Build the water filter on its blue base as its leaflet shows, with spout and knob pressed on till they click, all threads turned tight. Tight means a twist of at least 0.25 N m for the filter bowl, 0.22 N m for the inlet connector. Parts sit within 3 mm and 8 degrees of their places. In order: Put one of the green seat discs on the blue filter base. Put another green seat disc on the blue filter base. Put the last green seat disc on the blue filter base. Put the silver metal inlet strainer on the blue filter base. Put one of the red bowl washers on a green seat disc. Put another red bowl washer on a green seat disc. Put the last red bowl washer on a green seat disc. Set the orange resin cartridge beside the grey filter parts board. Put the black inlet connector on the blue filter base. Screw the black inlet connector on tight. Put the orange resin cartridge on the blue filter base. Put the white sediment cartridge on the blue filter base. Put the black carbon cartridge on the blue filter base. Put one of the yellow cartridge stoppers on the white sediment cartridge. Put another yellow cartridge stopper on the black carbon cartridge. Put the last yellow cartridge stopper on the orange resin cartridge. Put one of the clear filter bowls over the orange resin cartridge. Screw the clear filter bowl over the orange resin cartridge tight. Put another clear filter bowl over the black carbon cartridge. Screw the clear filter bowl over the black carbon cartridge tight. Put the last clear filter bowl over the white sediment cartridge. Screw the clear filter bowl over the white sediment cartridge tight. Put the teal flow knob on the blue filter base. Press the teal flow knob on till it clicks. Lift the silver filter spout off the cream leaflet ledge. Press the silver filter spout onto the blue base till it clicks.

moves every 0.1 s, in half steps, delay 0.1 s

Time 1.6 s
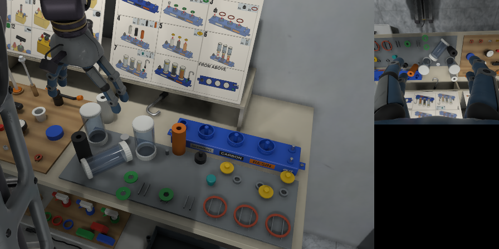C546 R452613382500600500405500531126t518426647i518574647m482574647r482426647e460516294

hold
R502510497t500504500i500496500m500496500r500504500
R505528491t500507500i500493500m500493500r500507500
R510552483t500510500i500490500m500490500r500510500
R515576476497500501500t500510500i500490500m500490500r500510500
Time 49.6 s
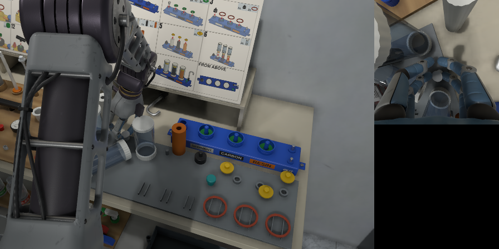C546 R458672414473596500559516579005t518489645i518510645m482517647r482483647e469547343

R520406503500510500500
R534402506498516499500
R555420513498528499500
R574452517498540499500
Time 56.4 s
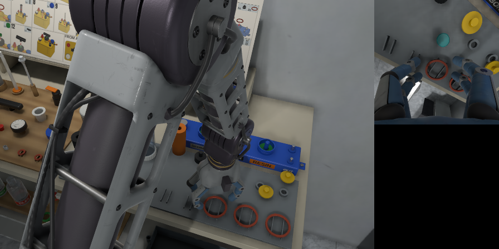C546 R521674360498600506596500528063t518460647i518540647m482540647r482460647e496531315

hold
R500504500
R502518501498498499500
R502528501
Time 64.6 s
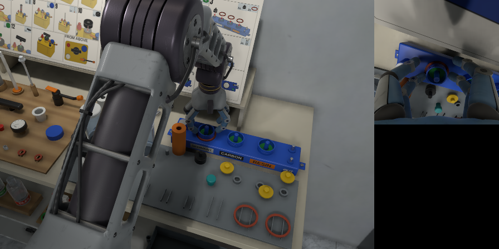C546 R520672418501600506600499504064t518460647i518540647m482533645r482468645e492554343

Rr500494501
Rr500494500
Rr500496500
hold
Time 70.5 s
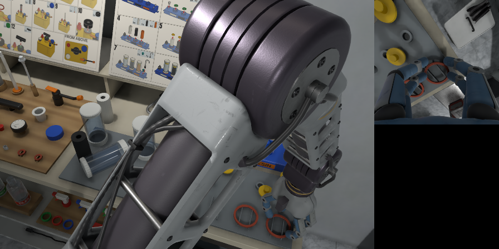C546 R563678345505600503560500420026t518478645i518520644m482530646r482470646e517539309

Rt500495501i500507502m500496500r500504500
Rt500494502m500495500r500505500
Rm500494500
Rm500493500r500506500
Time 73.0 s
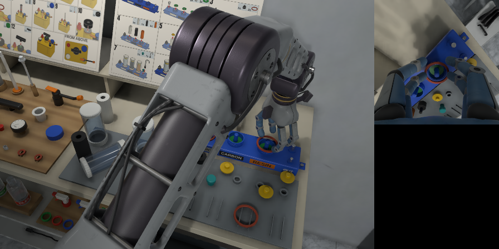C546 R566667401505600502545499411035t518474647i518526646m482530647r482470647e514557335

Rt500497500i500504500m500483494r500517494
R502498501
R502500501m500483494
R500504500
R500508500
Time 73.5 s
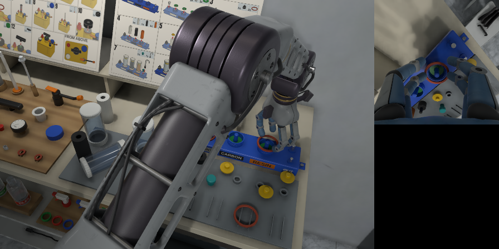C546 R566667401505600502545499411042t518471647i518529646m482530646r482470646e514557335

R500508500
R500510500
R500512500m500482495
R500512500
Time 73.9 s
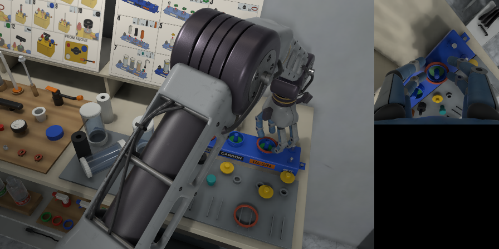C546 R566669401505600502545499411042t518471647i518530646m482530646r482470646e514559335

R500510500r500518495
R500510500
hold
R500500500
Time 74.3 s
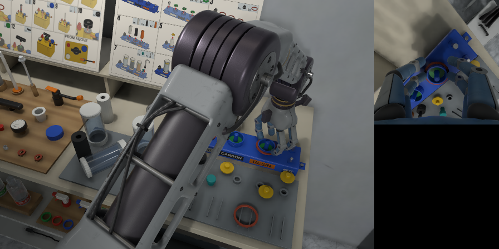C546 R566671401505600502545499411042t518471647i518530646m482530646r482470646e515559336

hold
hold
Rr500519495
hold
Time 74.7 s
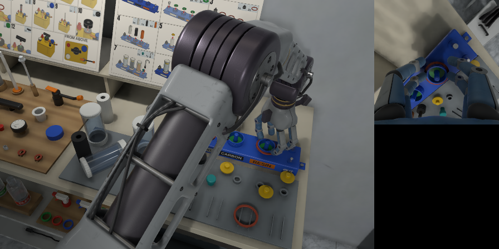C546 R566671401505600502545499411043t518471647i518530646m482530646r482470646e515559335

Rm500481495
Rt500499500i500501500m500482495r500518495
Rt500495500i500504500m500486496r500514496
Rt500492500i500508500m500491497r500510497
Rt500490500i500510500m500495498r500505498
Rm500497498r500503498
Rm500499499r500501499
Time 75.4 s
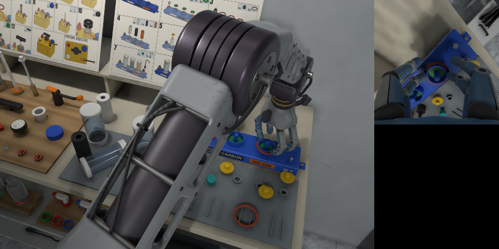C546 R566671401505600502545499411062t518461647i518539646m482530645r482470646e515559336

Rm500501500r500499500
Rm500503500r500498500
Rm500505501r500496501
Rm500507501r500494501
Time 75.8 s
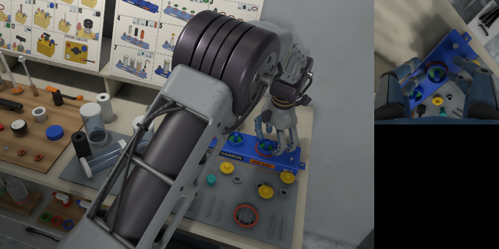C546 R566671401505600502545499411064t518460647i518540646m482532645r482468645e515559336

Rm500507501r500493501
Rm500506501r500494501
hold
Rr500498500
hold
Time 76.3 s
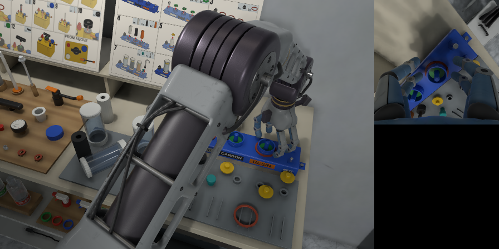C546 R566671401505600502545499411064t518460647i518540646m482540647r482460647e515559336

hold
R500498500
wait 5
R500498500
hold
hold
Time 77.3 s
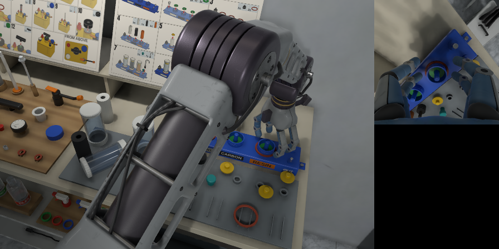C546 R566670401505600502545499411064t518460647i518540646m482540647r482460647e514559335

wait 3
R500498500
R499486497
R496470491
R485464463500498500500
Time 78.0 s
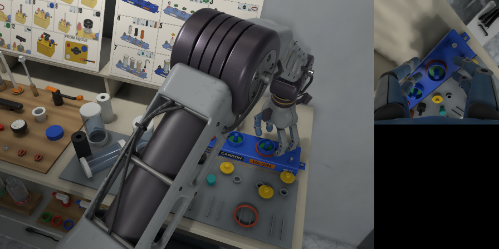C546 R565668401505600502545499411064t518460647i518540646m482540647r482460647e514558335

R470470426500496500500
R462482402500496500500
R458500392500494500500
R457514390499492502500
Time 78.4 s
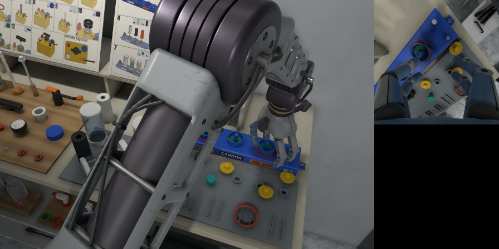C546 R558663384506600503547500412064t518460647i518540646m482540647r482460647e510545325

R459520391499494502500
R459526395500494500500
R461528399
R471530421499498502500
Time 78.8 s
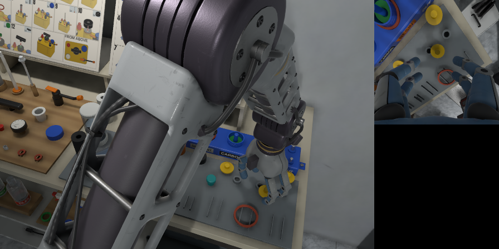C546 R548669358505600504552500414064t518460647i518540646m482540647r482460647e505533312

R483532452
R492524479
R497510493
hold
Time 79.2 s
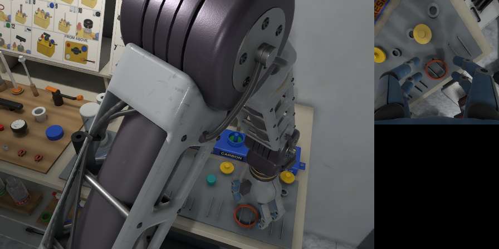C546 R545674351505600503552500415064t518460647i518540646m482540647r482460647e506533311

R500500500
hold
R500506500498498499500
R500516500
R500520500
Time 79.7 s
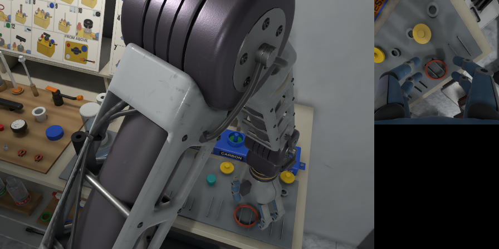C546 R545674351505600503553500415064t518460647i518540646m482540647r482460647e506533311

R500520500
R500514500
hold
hold
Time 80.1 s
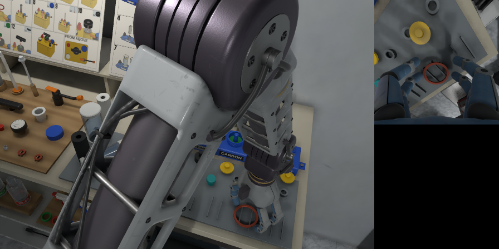C546 R545678351505600502553499415064t518460647i518540646m482540647r482460647e508536313

R500500500t500501500i500499500m500499500r500501500
Rt500504500i500496500m500496500r500504500
Rt500508500i500492500m500492500r500508500
Rt500510500i500490500m500490500r500510500
Rt500511500i500489500m500489500r500511500
Rt500502499i500496499m500495499r500504499
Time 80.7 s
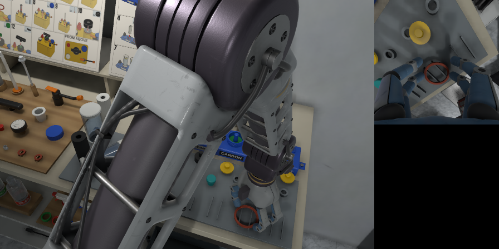C546 R545678351505600502553499415051t518467647i518534646m482534647r482466647e508536313

Rt500501499i500496499m500492498r500507498
Rr500507498
Rt500507499i500492499m500487498r500513498
Rt500508499i500491498m500488498r500512498
Rt500507499i500491499m500486498r500514498
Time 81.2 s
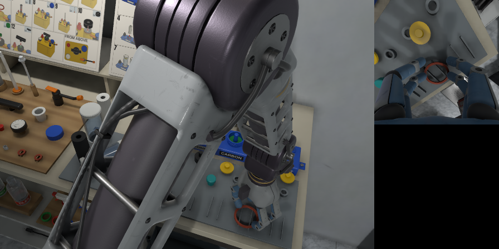C546 R545678351505600502553499415037t518472646i518526645m482530646r482470646e508535313

R500504500t500504499i500493499m500485497r500515497
Rt500503499i500495499m500483496r500516496
Rt500495502i500508502m500495500r500505500
hold
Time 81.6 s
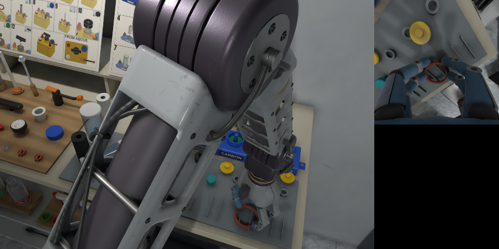C546 R545678351505600502553499415020t518480644i518516644m482530647r482470646e508535313

Rm500494500r500506501
Ri500504501m500493499r500507500
Rm500492499r500508500
Rm500491499
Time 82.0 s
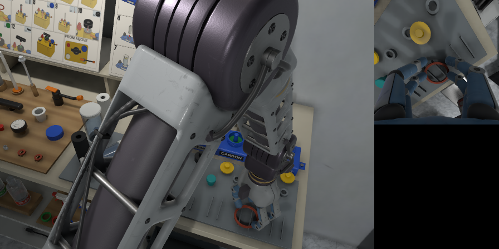C546 R545678351505600502553500415035t518474647i518526646m482530647r482470647e508535313

R500494504m500490499r500509499
R499478513
R498464541499494497500m500489498r500510498
R497460571500486500500r500511498
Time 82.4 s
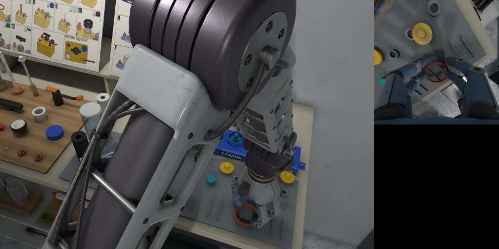C546 R545674354505600502553499415035t518474647i518526646m482530648r482470648e505534313

R495464593500478500500m500488497r500512497
R494468602500472500500m500487496
R494472606500468500500r500513496
R495474605500466500500m500486496r500514496
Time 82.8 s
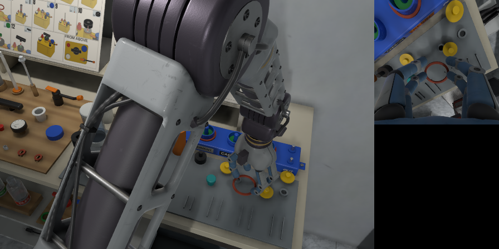C546 R544667374505600503568499426035t518474647i518526646m482529648r482470648e502537321

R494478606502466501500m500486496r500515496
R495480607502468501500m500485495
R495490605502472501500m500484495r500516495
R493502599503478499500r500517495
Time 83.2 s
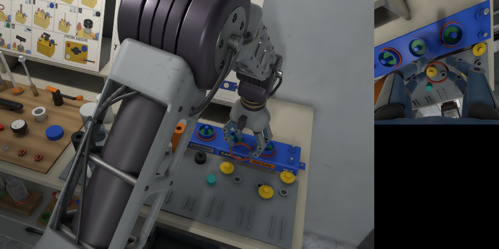C546 R544662395504600504582499443035t518474647i518526646m482530647r482470648e502543328

R497520571503488499500m500483495
R499534532500496500500m500482495r500518494
R500528507r500519494
R499512502m500481494r500520493
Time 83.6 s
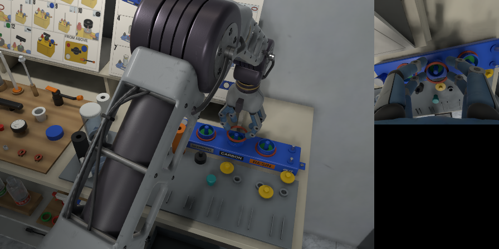C546 R543666410503600504588499452035t518474647i518526646m482530647r482470648e503553338

Rm500480494
Rr500521493
Rt500499500i500501500
Rt500496500i500504500m500482494r500519494
R500500500502500501500
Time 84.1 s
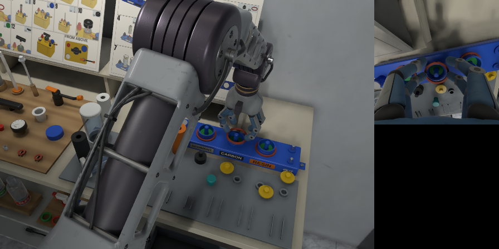C546 R543667410503600504588499452038t518473647i518527646m482530647r482470647e503553338

R498502499
R500504500m500482494
R500508500
R500510500
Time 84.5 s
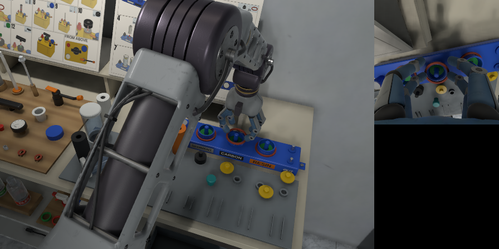C546 R543668410503600505588500452043t518470647i518530646m482530647r482470647e503553338

R500510500
R500512500r500518493
R500512500
R500512500
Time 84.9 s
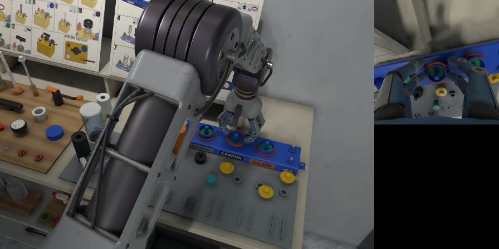C546 R543671410503600505588500452043t518470647i518530646m482530647r482470646e503555339

R500510500
Rr500519495
hold
hold
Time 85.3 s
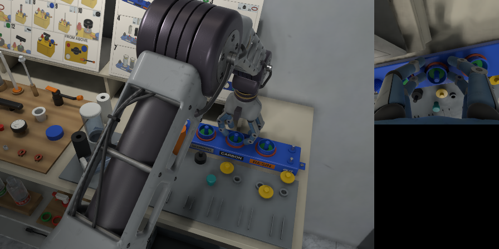C546 R543672410503600505588500452043t518470647i518530646m482530646r482470646e504555339

Rt500496500i500504500m500485495r500516496
Rt500493500i500507500m500489496r500512497
Rt500491500i500510500m500494497r500507498
Rt500493500i500507500m500496498r500505499
Rm500498498r500504499
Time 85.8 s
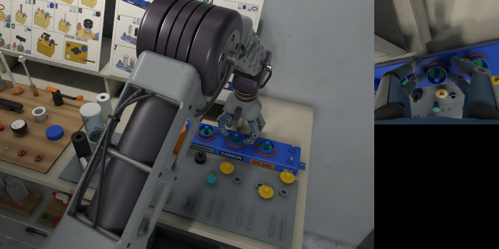C546 R543672410503600505588500452058t518463647i518537647m482530645r482469645e504555339

Rm500499499r500502500
Rm500501500r500501500
Rm500503501r500498501
Rm500505501r500497501
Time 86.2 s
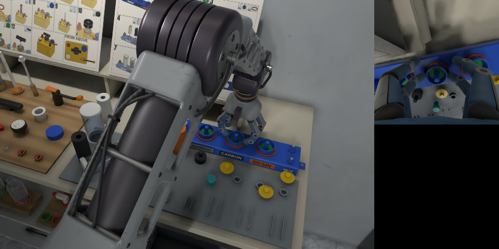C546 R543672410503600505588500452063t518460647i518539646m482531645r482469646e504555339

Rm500507502r500495501
Rm500507501r500494500
Rr500494500
hold
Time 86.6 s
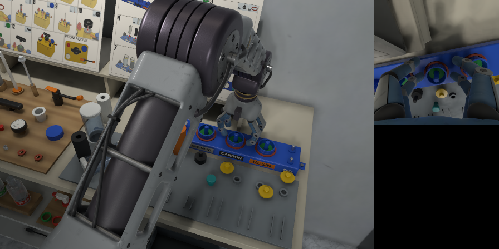C546 R543672410503600505588500452063t518460647i518539646m482538646r482464646e504555339

hold
R500498500
Rr500499500
hold
hold
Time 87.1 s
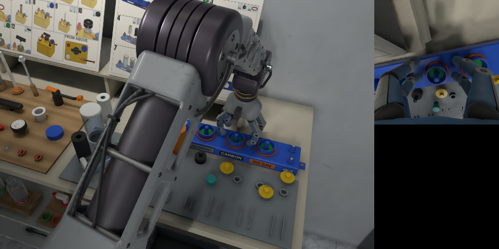C546 R543672410503600505588500452063t518460647i518539646m482540646r482460646e504555339

hold
hold
hold
R500498500
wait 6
R500492500
R498476499
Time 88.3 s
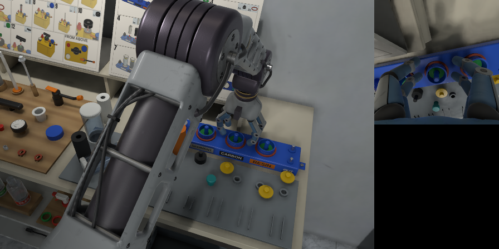C546 R543671410503600505588500452063t518460647i518539646m482540646r482460646e503555339

R486458496499500502500
R461442490499502502500
R437436487497506501500
R416444484496510502500
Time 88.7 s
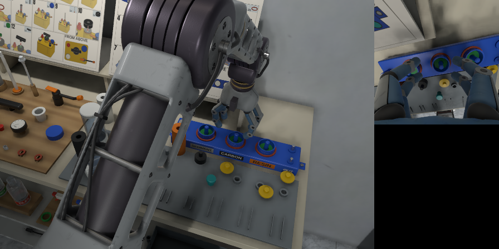C546 R537661409502600505587500451063t518460647i518539646m482540646r482460646e500550336

R404462484495514504500
R398472482496516502500
R399482481496514502500
R404486481496512502500
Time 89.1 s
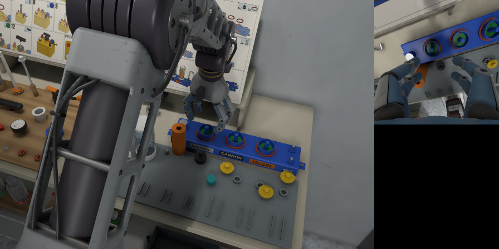C546 R516653405501600502582500442063t518460647i518539646m482540646r482460646e489540331

R420496486496508502500
R445510490497504501500
R471514494
hold
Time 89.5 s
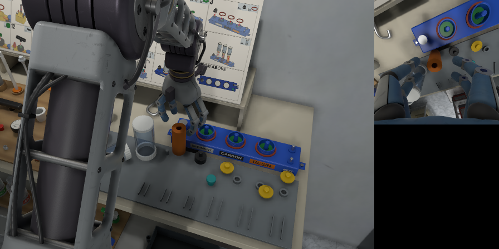C546 R500654403501600500579499438063t518460647i518539646m482540646r482460646e480536329

R498502499
hold
hold
R502510501t500503500i500497500m500497500r500503500
R501520503502502501500t500507500i500493500m500493500r500507500
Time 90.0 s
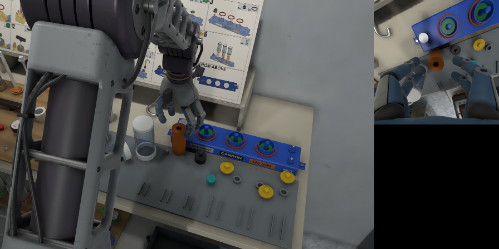C546 R500654402501600500579500438063t518460647i518539646m482540646r482460646e480536329

R499524502t500510500i500490500m500490500r500510500
R500524500t500501500i500498500m500498500r500502500
R500526500t500505499i500492499m500492499r500508499
R500524500t500502500i500499500m500499500r500501500
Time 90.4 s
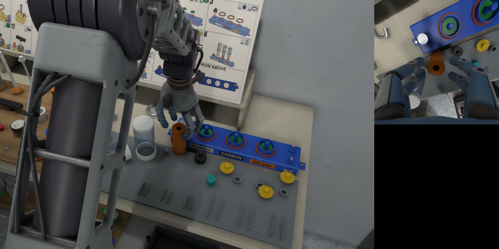C546 R500659403500600501578500438048t518468647i518532647m482532646r482468646e480538331

R500514500t500505500i500496500m500496500r500505500
Ri500496500m500496500r500504500
Rt500508498i500487497m500488497r500512497
Rt500501500i500499500m500499500r500501500
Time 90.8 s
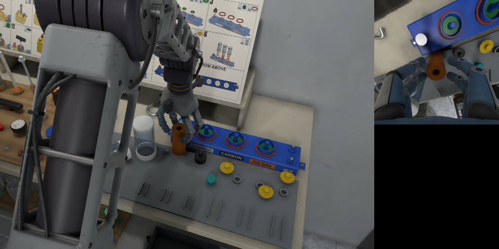C546 R500662403500600501578500438039t518472646i518527646m482528646r482473646e481539333

Rt500500501i500501501m500501501r500499501
Rt500502501i500501502m500501502r500500502
Rt500504500i500497501m500497501r500503501
Rt500505500i500495500m500496500r500505500
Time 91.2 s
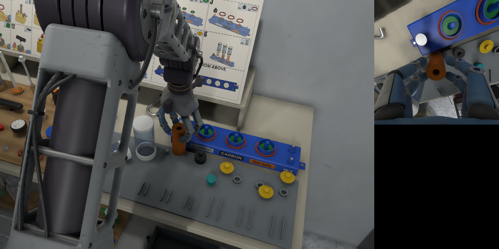C546 R500662403500600501578500438035t518474647i518525647m482526646r482475646e481539333

Rt500505500i500495500m500495500r500505500
Rt500505500i500495500m500495500r500505500
Rt500505500i500495500m500495500r500505500
Rt500505500i500495500m500495500r500505500
